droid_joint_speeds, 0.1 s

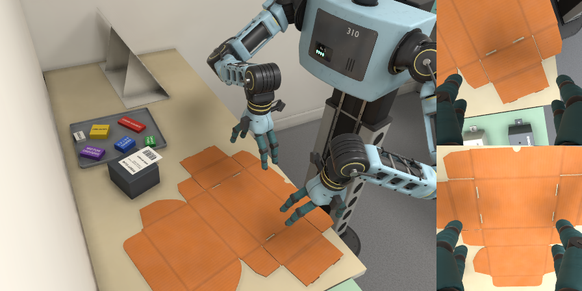R joints 56 9 -61 99 57 -114 -17, 412 11 204, 0 0 -100, 0 100 0, 112, tips 19 -66 131, 19 66 131, -19 66 131, -19 -66 131. L joints 22 44 -20 114 64 -108 14, 419 238 170, -3 -20 -98, -92 39 -5, 112, tips 19 66 131, 19 -66 131, -19 -66 131, -19 66 131. Torso joints 752. Base. Camera 966 541 858, -48 -59 -65, -79 61 3

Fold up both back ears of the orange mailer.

[0.00, 0.00, -0.01, 0.00, -0.01, 0.00, 0.00, 0.00, 0.000, 0.000, 0.000, 0.000, 0.000, 0.000, 0.000, 0.000, 0.000, 0.000, 0.000, 0.000, 0.84, 0.09, -0.79, -0.49, 0.13, 0.18, -1.63, 0.00, 0.000, 0.000, 0.000, 0.000, 0.000, 0.000, 0.000, 0.000, 0.000, 0.000, 0.000, 0.000, 0.003, 0.000, 0.000, 0.00]
